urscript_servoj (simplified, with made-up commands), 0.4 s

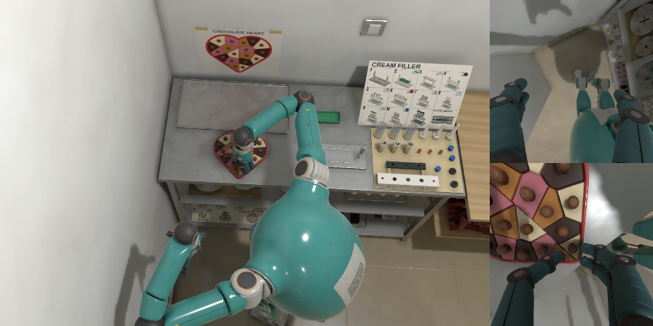R joints 70 80 -35 136 92 -95 -93, 366 -236 855, 0 4 -100, -97 26 1, 25, tips 0 -21 145, 12 21 146, -12 20 147. L joints 108 83 -39 137 -55 105 -3, 309 208 1023, 0 0 -100, 0 -100 0, 126, tips 0 75 145, 12 -74 147, -12 -74 147. Torso joints 386. Base. Camera -63 519 2661, 21 -38 -90, -87 -48 0
right: servoj([1.2222, 1.4019, -0.6194, 2.3777, 1.5981, -1.6653, -1.6258])
right: rq_move(205)
right: set_thumb([0.000, -0.021, 0.145])
right: set_index([0.012, 0.021, 0.146])
right: set_middle([-0.012, 0.020, 0.147])
left: servoj([1.8869, 1.4566, -0.6767, 2.3953, -0.9571, 1.8366, -0.0452])
left: rq_move(0)
left: set_thumb([0.000, 0.075, 0.145])
left: set_index([0.012, -0.074, 0.147])
left: set_middle([-0.012, -0.074, 0.147])
set_torso([0.386])
set_base([0.000, 0.000, 0.0000])

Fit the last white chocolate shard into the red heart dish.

right: servoj([1.3419, 1.4317, -0.5538, 2.3146, 1.7460, -1.7651, -1.6530])
right: rq_move(203)
right: set_thumb([0.000, -0.022, 0.145])
right: set_middle([-0.012, 0.022, 0.147])
set_base([0.000, 0.000, 0.0001])
